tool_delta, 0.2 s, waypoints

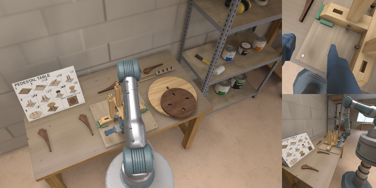R -135 1415 806, -41 85 33, 82 18 55, 70. Base. Camera 2247, 2 79 62, 100 -2 0

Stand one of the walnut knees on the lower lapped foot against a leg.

R512441525502494506500 B500500500
